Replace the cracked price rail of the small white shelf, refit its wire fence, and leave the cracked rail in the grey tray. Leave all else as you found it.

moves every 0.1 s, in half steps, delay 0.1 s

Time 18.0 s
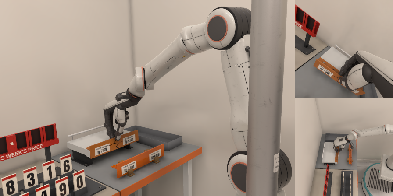C511 R463592533494600506426491567000t521556676i533576677m509575678r486557586l470558578e551492433

R502494499
R502484499r500501496l500501497
R502470499
R503454497r499501497l500501497
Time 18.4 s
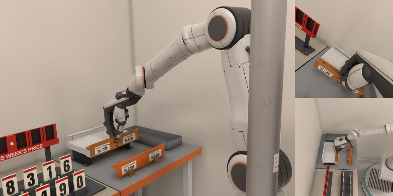C511 R463590533494600506426491567000t521556676i533576677m508575678r486559582l469559574e552492433

R505448496
R505458496r499502499
R503474497
R502490499
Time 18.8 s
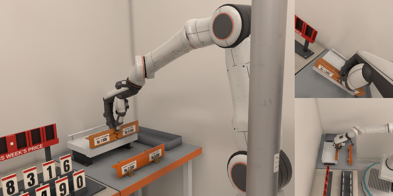C511 R464581533494600506426491567000t521556676i533576677m508575678r485560580l469560572e554491429

R502494499
hold
hold
hold
R504484502498502501500
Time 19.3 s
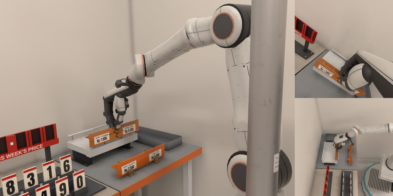C511 R464581533494600506426491567000t521556676i533576677m508575678r485560580l469560572e554491429

R508472506498508501500
R515476518500518500500
R522494529499528498500
R525500536499534498500
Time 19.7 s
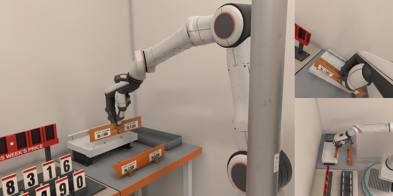C511 R466577536494600506433491574000t521556676i533576677m508575678r485560580l469560572e555491429

R528500536502536499500
R529502538502536499500
R528504539502538499500
R528504539502538499500
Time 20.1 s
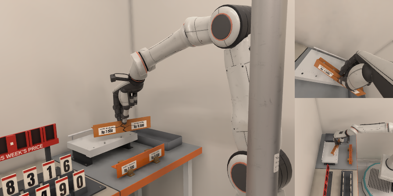C511 R472578545495600506459492591000t521556676i533576677m508575678r485560580l469560572e553492431

R527500538502536499500
R529500538500536497500
R528502539500538497500
R528502539503538497500
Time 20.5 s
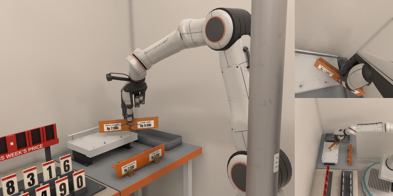C511 R478578554497600507485493599000t521556676i533576677m508575678r485560580l469560572e549493436

R527502538503538497500
R528502536500538497500
R528502539500538497500t502525491i498489496m500487494r500501499
R528502539500538497500
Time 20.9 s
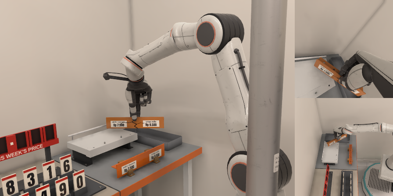C511 R484579562500600508513492599000t521556676i533576678m508575678r485561580l469560572e545496442

R528502539500536497500
R529502538500536497500
R528504536502536499500
R528504539502538499500
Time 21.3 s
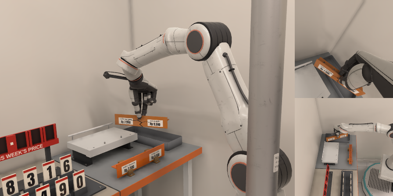C511 R490579571502600508539492592000t521557676i533576678m509576678r486561579l469560572e539501450

R526506541499538498500
R527518538499536498500
R524534532499532498500
R517558520500520497500
